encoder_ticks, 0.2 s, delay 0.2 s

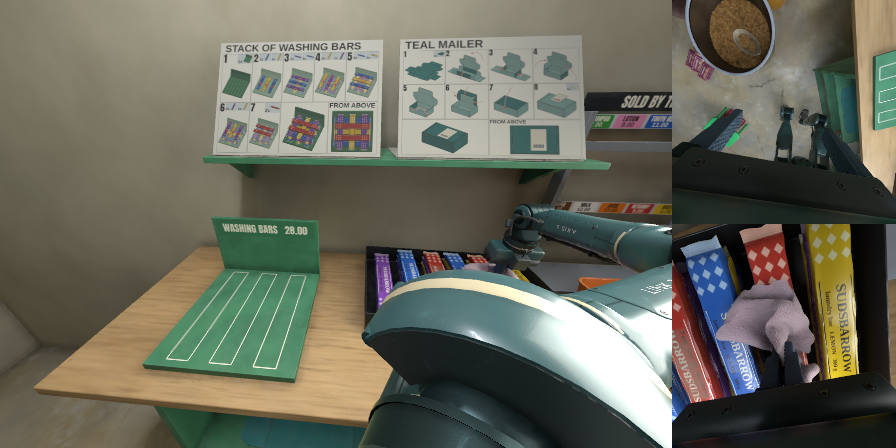R joints 81 135 -97 77 -81 68 3, -5 -756 89, 7 -16 -98, -89 -46 1, 4. L joints 144 42 -119 93 -52 98 -136, 423 228 361, 0 0 -100, 0 -100 0, 110. Torso joints 348. Base. Head -55 26. Camera 82 -75 507, 52 -74 -44, -82 -57 0
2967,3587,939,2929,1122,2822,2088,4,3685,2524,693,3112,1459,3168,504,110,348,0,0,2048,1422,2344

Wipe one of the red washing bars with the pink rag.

2955,3665,927,3015,1128,2838,2089,0,3685,2522,693,3111,1459,3168,505,110,347,0,0,2048,1423,2344
